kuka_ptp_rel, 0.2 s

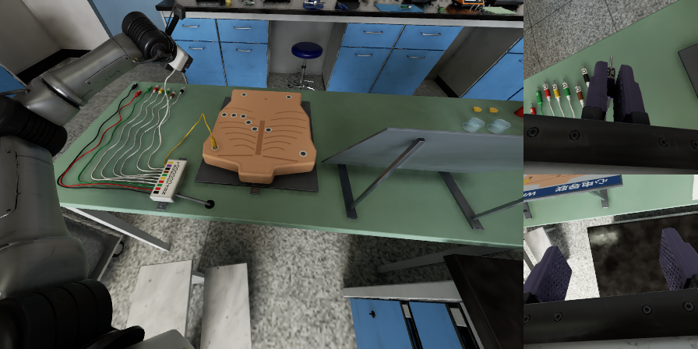R joints 127 41 -82 50 -80 108 -14, 584 -398 399, 37 21 -91, 50 -87 0, 94. L joints 109 72 -97 83 -118 60 6, 619 608 163, 73 33 -60, 2 -89 -46, 11. Torso joints 92. Camera 220 39 430, 47 31 -83, 55 -84 0

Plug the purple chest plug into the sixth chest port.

R: PTP_REL {A1 0.01, A2 -0.03, A3 -0.01, A4 -0.10, A5 -0.03, A6 0.01, A7 -0.08}
L: PTP_REL {A1 1.84, A2 -0.89, A3 0.04, A4 2.25, A5 4.46, A6 5.25, A7 -16.91}
L: GRIP(0.0)
